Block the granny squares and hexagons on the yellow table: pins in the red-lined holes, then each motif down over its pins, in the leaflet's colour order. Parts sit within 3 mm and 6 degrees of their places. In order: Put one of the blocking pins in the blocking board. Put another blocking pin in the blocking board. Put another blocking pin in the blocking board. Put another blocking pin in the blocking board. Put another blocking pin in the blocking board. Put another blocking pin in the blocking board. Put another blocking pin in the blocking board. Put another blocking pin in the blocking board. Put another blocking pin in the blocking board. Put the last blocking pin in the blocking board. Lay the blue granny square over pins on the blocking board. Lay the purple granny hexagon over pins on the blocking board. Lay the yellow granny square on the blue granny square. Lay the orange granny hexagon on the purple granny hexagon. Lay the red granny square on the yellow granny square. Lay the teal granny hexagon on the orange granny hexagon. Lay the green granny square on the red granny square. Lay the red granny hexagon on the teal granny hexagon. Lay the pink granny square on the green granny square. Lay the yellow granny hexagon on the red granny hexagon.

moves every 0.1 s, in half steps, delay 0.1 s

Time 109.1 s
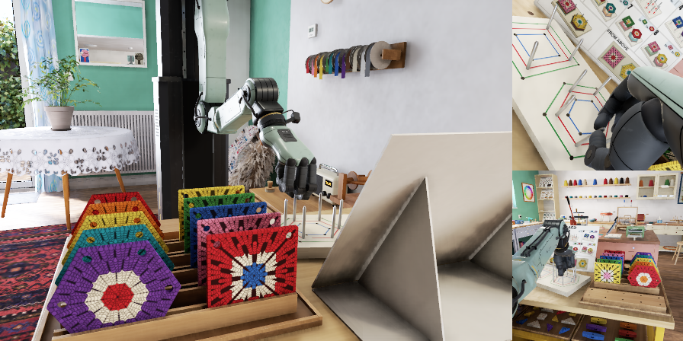C512 R524556445500600500549500413000t522544629i525566631m508552585r487548576e470518545

hold
R500502500
hold
R500500500
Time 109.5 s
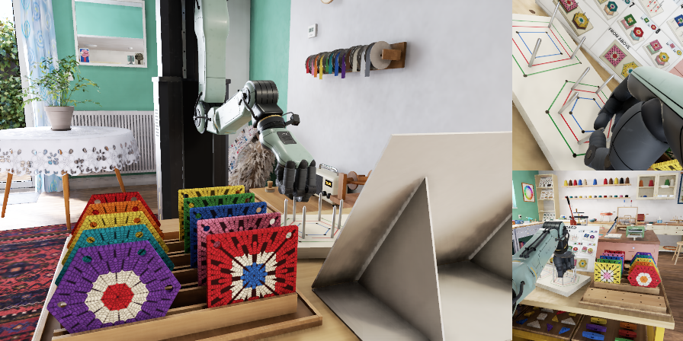C512 R524557446500600500549500413000t522544629i525566631m508552585r487548576e469518546

Rt500501500
Ri500499500
Rt500499500i500501500
hold
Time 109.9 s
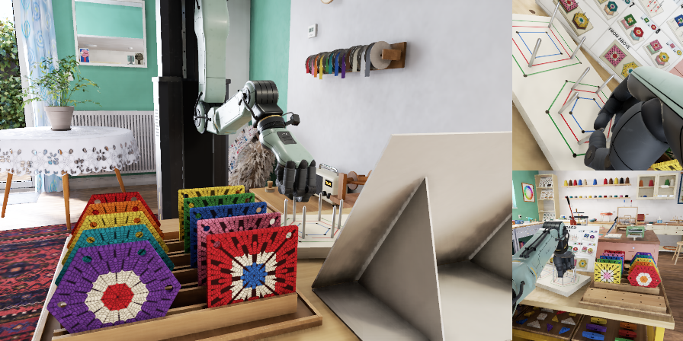C512 R524557446500600500549500413000t522544629i525566631m508552585r487548576e469518546

Rt500499500i500501500
Rt500499500i500501500
Rt500497500i499503500
Rt500496500i499505500
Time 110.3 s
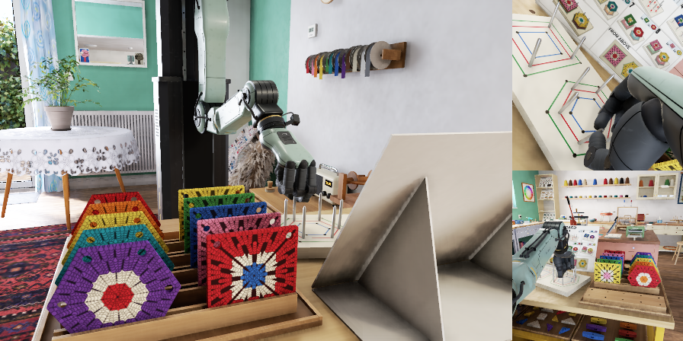C512 R524557446500600500549500413000t522543629i525568631m508552585r487548576e469518546

Rt500497500i499505500m500500502r500500502
Rm500500503r500500503
Rr500500503
Rm500500503r500500502
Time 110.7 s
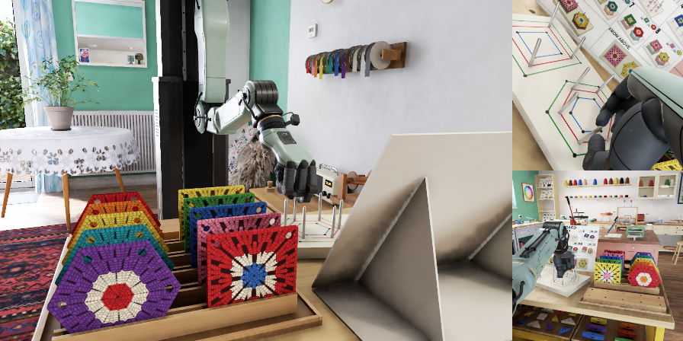C512 R524557446500600500549500413004t522540629i524573631m508552587r487548577e469518546

R500498500
R500488500
R500474500
R500450500
R500432500
